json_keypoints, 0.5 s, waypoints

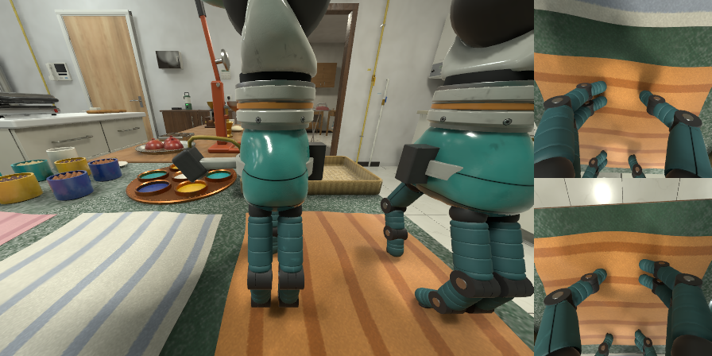R 334 -162 16, 1 -1 -100, -100 -1 -1, 43, tips 0 -31 145, 12 29 146, -12 29 146. L 339 -7 17, -1 0 -100, 100 -1 -1, 44, tips 0 31 145, 12 -30 146, -12 -30 146. Base. Head 0 22. Camera 189 0 179, 93 0 -37, 0 -100 0
{"right": {"points": [333.7, -161.2, 136.5, 366.0, -161.6, 16.7, 302.8, -162.1, 16.3], "thumb": [0.0, -31.0, 145.3], "index": [11.5, 29.4, 146.0], "middle": [-11.5, 29.3, 145.8]}, "left": {"points": [340.1, -6.5, 136.7, 371.1, -7.3, 16.4, 307.2, -6.8, 16.9], "thumb": [0.0, 31.2, 145.5], "index": [11.5, -29.9, 146.4], "middle": [-11.5, -29.8, 146.5]}, "base": [0.0, 0.0, 0.000], "head": [-0.002, 0.385]}

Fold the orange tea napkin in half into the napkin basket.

{"right": {"points": [333.7, -161.3, 133.2, 354.6, -161.9, 13.5, 315.9, -162.1, 13.0], "thumb": [0.0, -22.5, 145.2], "index": [11.5, 22.8, 146.4], "middle": [-11.5, 22.7, 146.3]}, "left": {"points": [340.4, -6.4, 133.7, 360.3, -7.1, 13.5, 319.1, -6.9, 13.8], "thumb": [0.0, 22.2, 145.8], "index": [11.5, -23.9, 146.6], "middle": [-11.5, -23.9, 146.7]}, "head": [0.000, 0.383]}
